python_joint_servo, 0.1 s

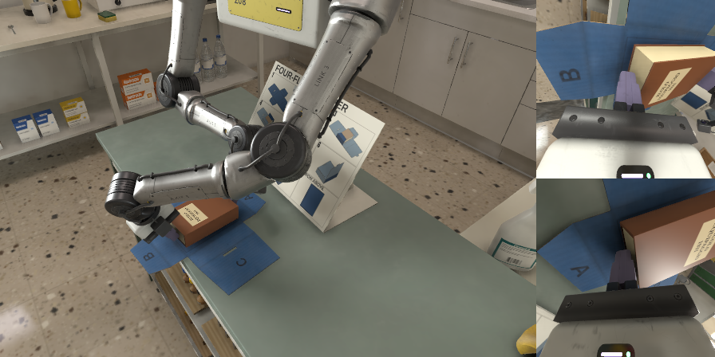R joints 14 13 -80 104 -8 -94 -2, 261 21 34, 39 -8 -92, 91 -14 39, 0. L joints 45 3 -76 59 62 -92 -45, 435 -8 39, -39 8 -92, -91 15 40, 0. Torso joints 523. Base. Camera 774 564 719, -60 -48 -64, -62 78 -1
right.servo_j([0.237, 0.222, -1.391, 1.816, -0.132, -1.647, -0.034])
right.gripper.move(0.000)
left.servo_j([0.782, 0.051, -1.324, 1.027, 1.078, -1.614, -0.793])
left.gripper.move(0.000)
torso.move(0.523)
base.move(0.000, 0.000, 0.000)

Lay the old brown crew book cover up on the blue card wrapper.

right.servo_j([0.248, 0.230, -1.386, 1.813, -0.154, -1.627, -0.026])
left.servo_j([0.767, 0.056, -1.323, 1.035, 1.094, -1.621, -0.797])
base.move(0.000, 0.000, -0.001)
